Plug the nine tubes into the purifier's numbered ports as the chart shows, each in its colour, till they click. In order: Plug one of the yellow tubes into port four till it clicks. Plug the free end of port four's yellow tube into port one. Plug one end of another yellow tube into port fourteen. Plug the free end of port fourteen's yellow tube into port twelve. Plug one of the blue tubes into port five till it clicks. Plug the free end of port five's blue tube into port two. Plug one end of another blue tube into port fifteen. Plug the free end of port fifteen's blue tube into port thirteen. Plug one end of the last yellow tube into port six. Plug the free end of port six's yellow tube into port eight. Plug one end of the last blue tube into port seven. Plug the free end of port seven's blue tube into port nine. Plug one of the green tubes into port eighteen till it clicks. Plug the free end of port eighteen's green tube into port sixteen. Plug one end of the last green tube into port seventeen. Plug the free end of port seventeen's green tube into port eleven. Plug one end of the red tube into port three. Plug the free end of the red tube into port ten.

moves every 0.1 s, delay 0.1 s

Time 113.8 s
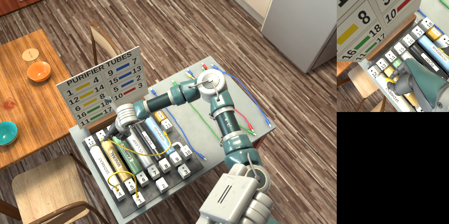C560 R437791389430561462535575556002t516533624i517556625m506545563r490543556l478542551e540719402

R509501508483511504500
R508500507483511504500
R508501507483510503500
R507500506482510502500
R507501506482510502500
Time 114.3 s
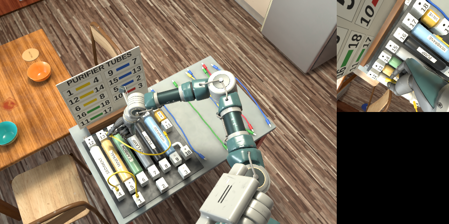C560 R441791394420545461539589523002t516533624i517556625m506545563r490543556l478542551e549724404

R507501505482510501500
R506500505482509501500
R505499505482509501500
R505500505482510500500
R505500504481510499500
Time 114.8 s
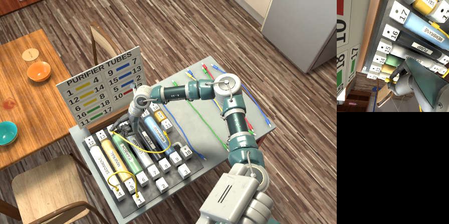C560 R443791397413531463538592487002t516533624i517556625m506545563r490543556l478542551e554730404

R505499504481509499500
R504499504482509499500
R504499504482509498500
R503499503482510497500
R502498503482510497500
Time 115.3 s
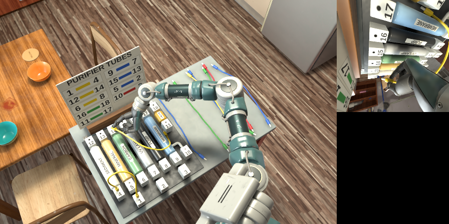C560 R445791400408523469536580453002t516534624i517556625m506545563r490543556l478542551e556734404

R502498502483510497500
R502498503483510496500
R501498503483510496500e497503500
R500497503482510495500
R500497502483510495500
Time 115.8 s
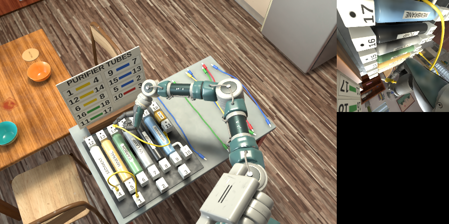C560 R445790402405522479530559425002t516534624i517556625m506545563r490543556l478542551e556736404

R500497502483510494500
R500497502483510494500t500511497i501488496
R499497502483510493500
R498497502484510493500
R497497502485510492500
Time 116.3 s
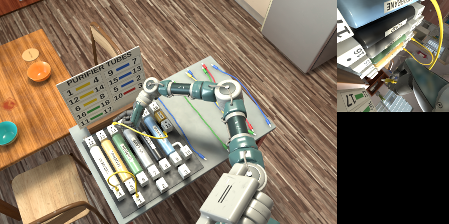C560 R444789405405529489520531407002t514533624i516555625m506545563r490543556l478542551e555737404

R497498502485510492500
R496499502485511491500
R495500503485511491500
R494500503485511491500
R493502502485511490500
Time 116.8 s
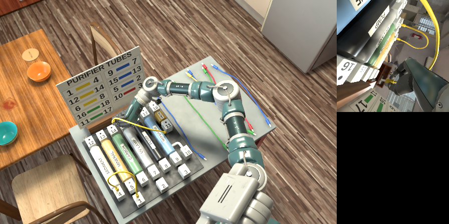C560 R442789407409541497505503400002t513533624i516555625m506545563r490543556l478542551e553738404

R492505503486511489500
R490509503487510490500
R489515502490508492500
R490521501494505495500
R494515499
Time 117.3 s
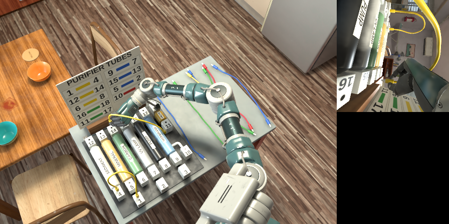C560 R437796409416555500489483402002t513533624i516555625m506545563r490543556l478542551e547741402

R498505499500501499500
hold
hold
hold
hold
R501504498
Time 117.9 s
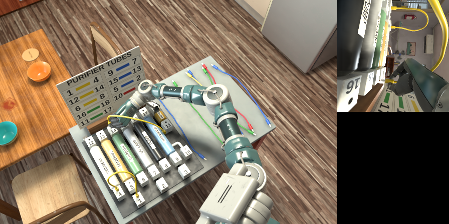C560 R436798409417556501488483402002t513533624i516555625m506545563r490543556l478542551e546742402

R502508498
R502509498499500501500
R500506498
R500506498500500500500
R500507498
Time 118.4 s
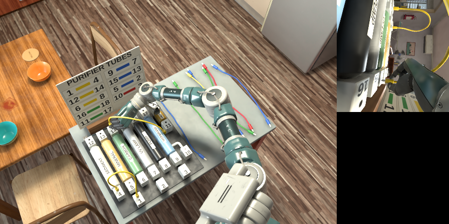C560 R437802409416555500488482402002t513533624i516555625m506545563r490543556l478542551e545744401

hold
R501504499t504514496i503487495
Rt505516495i503484494
Rt505518494i503482492
Rt505520493i503479491
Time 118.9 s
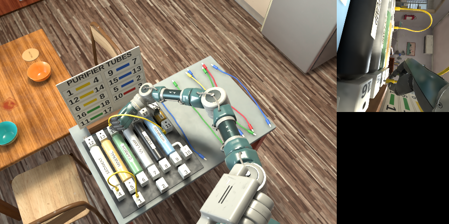C560 R437803409416555500488482402001t512534624i516555625m506545563r490543556l478542551e544745401

Rt505523492i504477490
Rt506525490i505475488
hold
hold
hold
R502501501499500501500t508534483i507465479
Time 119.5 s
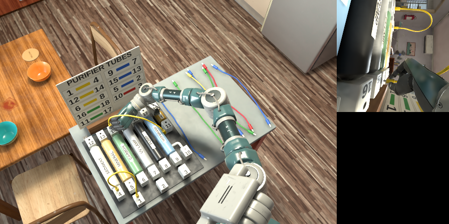C560 R437803409416555500488482402000t511535624i516555626m506545563r490543556l478542551e544745401

R502502502497500502500t510540477i509459472
R502504502t510541476i510458471
R501506502t510541477
R501507502i510457470
R501508502t511538479i510455470
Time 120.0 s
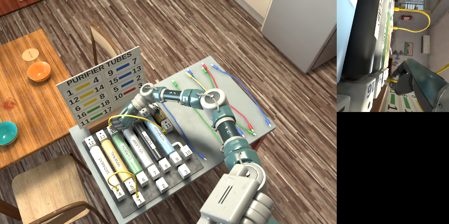C560 R437803409415553498489479403000t510538623i516557626m506545563r490543556l478542551e543747400

R501506501
hold
R500505501t511536479i510454468
hold
hold
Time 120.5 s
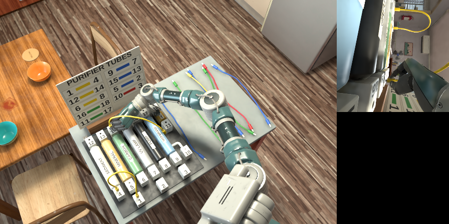C560 R437804409415553498489478403000t509540622i516558626m506545563r490543556l478542551e543748400

hold
R500504500t506520492i504473488
R498503500t500499500i500499500
Ri499501500
R498502500t500499500i499502500
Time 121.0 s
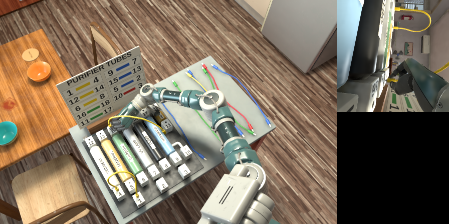C560 R437804410415553498489479403000t508538623i517559626m506545563r490543556l478542551e543748400

Rt501499500
R500497498t501498500i500501499
R500497498t503491501i499506499m500498503r500500503l501498502
R500496498t506490501i499507498m500497505r500499504l501498503
R500493498t505493501i499505499m500499507r500498507l500498506e497495501
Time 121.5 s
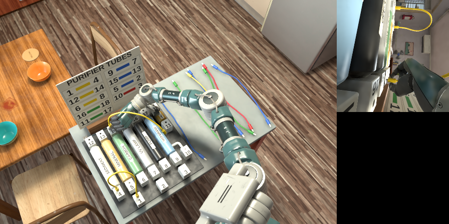C560 R436804410415553499488479403009t511530623i515566625m507543566r490542559l479540553e543747400

R501490499i500501500m500500504l500499505
R501487499t501500501i500499501m500500503r500500503
R501489498m500500502r500500502
R500491498m500500502r500500502l501500502
Ri500499500m500500502
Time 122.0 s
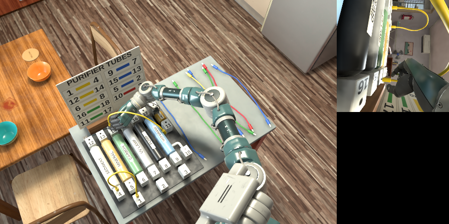C560 R436800410415553499488479403012t514527625i515567626m507542571r490541564l479539558e544744401

Rm500500502l500500502
Rt501504500i500496500m500501503r500499501l500500501
Rt501506500i500494500
Ri500494500
Rt500505500i500494500
Rt500505500i501494500
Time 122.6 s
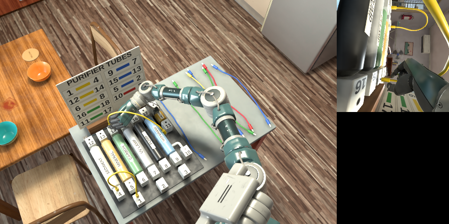C560 R436800410415553499488479403004t515533625i515561626m507543574r490540566l479539560e544744401

Rt500505500i501494500
Rt500501499
Rt501510497i502489497m500500499r500501499l500500499
Ri502489496m500500498r500501498l500500498
Rm500500497
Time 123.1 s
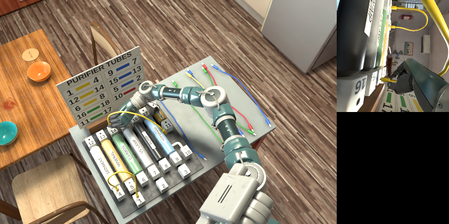C560 R436799410415553499488479403000t515536625i516556626m507543574r490540566l479539559e544744401

Rr500500498l500501498
Rm500500498
Rr500500498
Rm500500499l500500499
R501502499
R501505499
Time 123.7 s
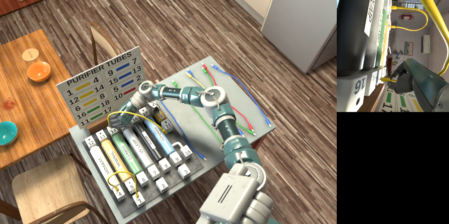C560 R436800410415553499489479403000t515537624i516556626m507543570r490541562l478540556e544744401

R502508500500500501500
R502510500
R502512501500500500500r500500501
R502514501500500500500
R503517501l501500501
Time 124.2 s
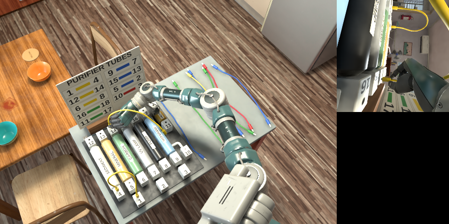C560 R437801410414551498489478403000t512538624i516559627m507543570r490541563l478540556e543746400

R503517501500500500500
R501508500t503509498i502486496
Rt503510497i502484495r500500499l500500499
hold
hold
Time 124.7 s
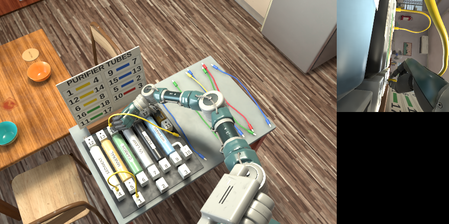C560 R438805410414551497490477403000t512540624i516559627m507543570r490541563l479540556e542749400

Rt503505498i502487496
hold
hold
R497502499t501503499i501494498
R496502497t500501500i500501500
Rt500499500
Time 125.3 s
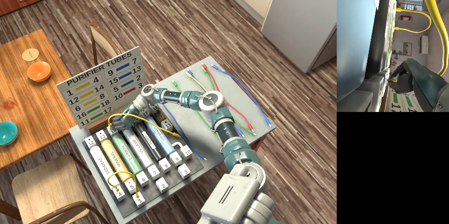C560 R438806410414551498489478403000t513539623i515559627m507543570r490540562l479540556e542749400

R496500497t500498500i500501500
Rt501498500i500501500
R498497497t501498500i500502500
R499496498t501492500i499508498m500500502r500500501l500500501
R500496498t502490500i499506498r500500502l500500502
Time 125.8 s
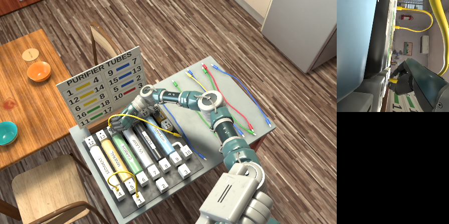C560 R436806410414551498489478403005t513534624i515563626m507543571r490540562l479540556e542748400

R500492498t502491500i499504499m500500502
R501488499t502497500i500500501m499500502r500500502l500500502
R501484499t500501500i500499500r500500502
R501485499t500502501l500500502
R500489498l500499502
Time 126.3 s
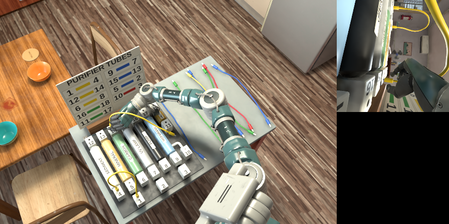C560 R436801410414551498489478403013t515527624i515566625m506543574r490540566l479540559e544746401

hold
hold
Rt500504499i500498500
Rt500506499i500496500l500500499
Ri500496500
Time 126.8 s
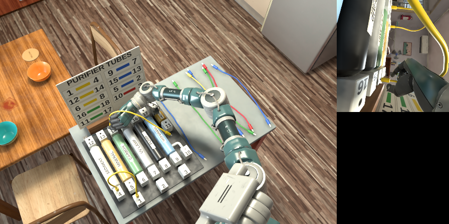C560 R436800410414551498489478403008t515531624i515565625m506543574r490540566l479539560e544745401

Ri500496500
Rt500498500i500495500
hold
Ri500495500
Ri501495500
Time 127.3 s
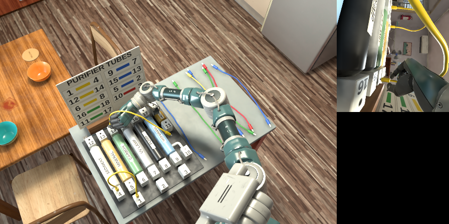C560 R436800410414551498489478403005t515530624i516558626m506543574r490540566l479539560e544745401

Ri501495500
Ri501495500
Rt501507499i501493498
Rt502519495i503481492m500500497r500500497l500501498
Rt503523493i504478490l501500497
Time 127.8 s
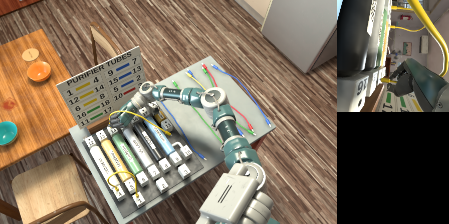C560 R436800410414551498489478403001t515532624i516553626m506543573r490540565l479539559e544745401

Rm501500497l501501497
Rm501500497r500500497l501501497
Rt503519493i504480491m500500497l500500498
Rt503521492i504478490m500500497r499500497l500500498
Rt504522492i505477489m500500497r499500497l500500498
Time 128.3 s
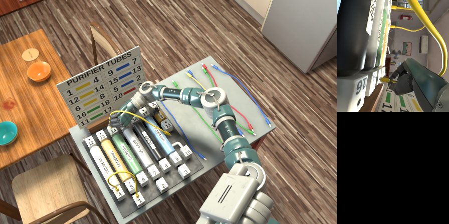C560 R436799410414551498489478403000t514536624i517551625m506543568r491540561l479540555e544745401

Rt504524491i505475488r500501498
Rt504525490i505474487m500501498l500501499
Rt504527489i505473486r500502499
Rt504528488i506472485m500501500
Rt504529487i506471484
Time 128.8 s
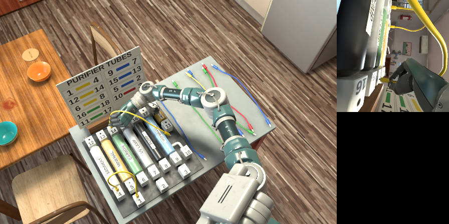C560 R436799410414551498489478403000t514536624i517550625m506544565r490542558l479541553e544745401

Rt504530486i506470483
Rt505531485i507469482
Rt505532485i507468482
Rt505533484i507467480m500500499
Rt505534483i507466479l500500499
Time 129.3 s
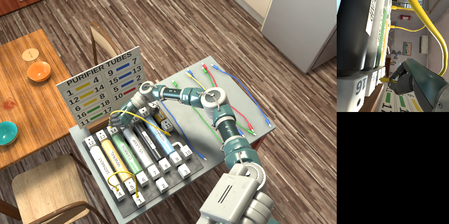C560 R436799410414551498489478403000t514536624i517550625m507545566r490542558l479541553e544745401

Rt506536482i508465478r500500499
Rt506537481i508464477
hold
Rt506538480i508463476m500500499
Rt506539479i509462474
Rt506540478i509461473l500501499
Rt506541477i509460472r499501499
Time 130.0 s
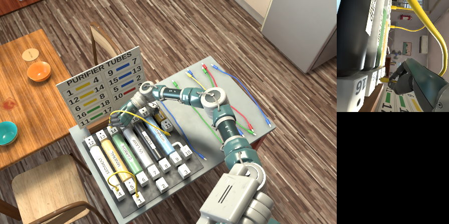C560 R436799410414551498489478403000t514536624i517550625m507545564r490542557l478541552e544745401

Rt507541476m500500499
Rt507542475i510459470
Rt507543475i510458469
Rr500500499
Rl500500499
hold
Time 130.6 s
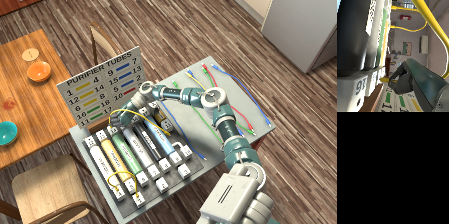C560 R436799410414551498489478403000t514537624i517550625m507545563r490543556l478542551e544745401

hold
R500501497502500499500
R500502495503500499500
R500504495503500499500
R500508497
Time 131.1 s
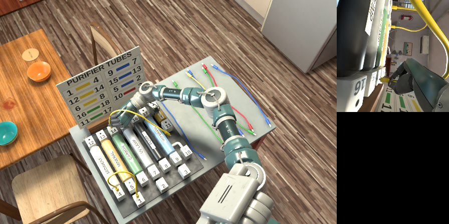C560 R436799409414551499489480403000t514537624i517550625m507545563r490543556l478542551e545744401

R501510499
R501513499
R501515499
R501517499
R501517499
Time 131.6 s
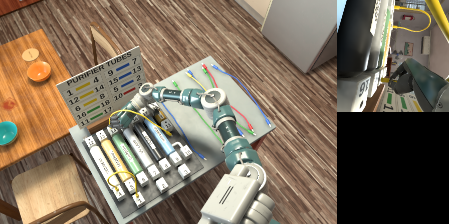C560 R436801409414550500489481402000t514537624i517551625m507545563r490543556l478542551e543746401

R501520499
hold
hold
hold
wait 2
R500514498
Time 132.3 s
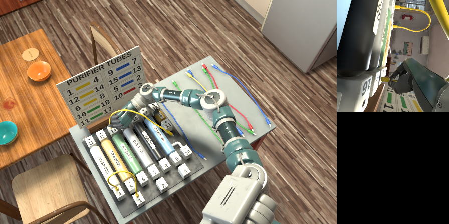C560 R436801409413549500489480403000t514538624i517552625m507545563r490543556l478542551e543747400

R500508498
R500502499
R500497499
R500496498
hold
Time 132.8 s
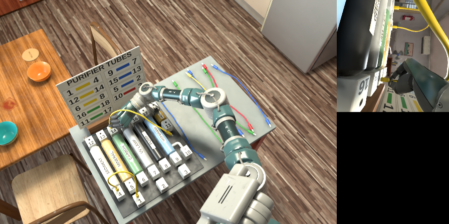C560 R436801409414552499489481402000t514538624i517551625m507545563r490543556l478542551e544745401

hold
Ri510457469
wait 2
R500498499t506538479i509461474r500500501l500500501
R500499499t504520491i504480490m500499504r500499502l501498502
Rt501497499i499507499m500500506r500498505l501499505
R501499499t501489501i498516500m500498508r500498508l500498504
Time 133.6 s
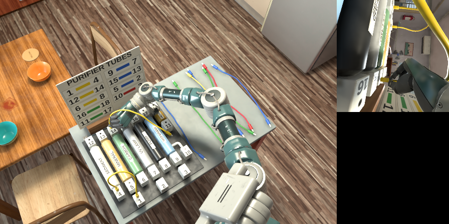C560 R436800409414552499489481402000t514537624i517551625m507544565r490542557l478541552e544745401

Rt501487501i498518500m500499507r500499507l500499503
R503499498t501495502i499508501m500500505l500499502
R508499501t501498500i500503500m500500502r500500502l501500503
R516498506t500501500i500499500m500501501l501500503
R524497511r500500501l501500504
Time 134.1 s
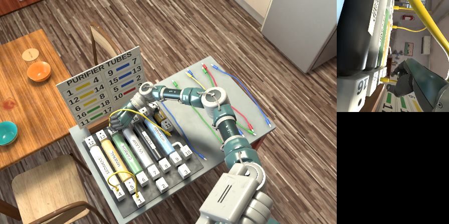C560 R437800410414552500489481402012t515528625i515566625m507543574r490540566l479540558e547744402

R529496514l500499504e516494504
R532496518
R533494521
R534495522
R533495521
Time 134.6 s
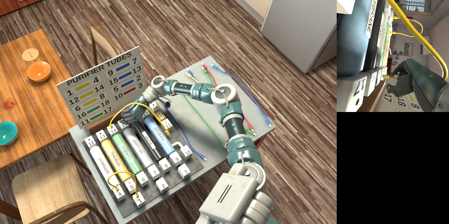C560 R452798419414552500489481402012t515528624i515566625m507544574r490540566l479539562e556742403

R531496519l500500499
R527496516l500500498
R516497509
R507498503
hold
